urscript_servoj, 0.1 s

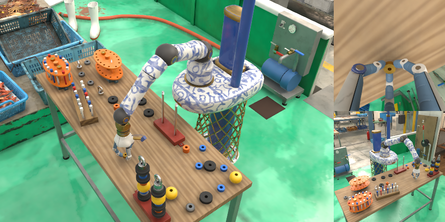R joints -21 59 -13 80 17 43 -21, 597 120 36, 1 0 -100, 92 38 1, 22, tips 0 -18 146, 17 9 146, -17 10 146. Torso joints 578. Base. Camera 1092 1147 1326, -43 -61 -67, -82 58 1
servoj([-0.3669, 1.0336, -0.2320, 1.3910, 0.2945, 0.7451, -0.3623])
rq_move(215)
set_thumb([0.000, -0.018, 0.146])
set_index([0.017, 0.009, 0.146])
set_middle([-0.017, 0.010, 0.146])
set_torso([0.578])
set_base([0.000, 0.000, 0.0000])

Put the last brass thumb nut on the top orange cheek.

servoj([-0.3761, 0.9544, -0.2449, 1.4094, 0.2764, 0.8071, -0.3507])
rq_move(241)
set_thumb([0.000, -0.009, 0.142])
set_index([0.004, 0.002, 0.139])
set_middle([-0.004, 0.003, 0.140])
set_base([0.000, 0.000, -0.0001])
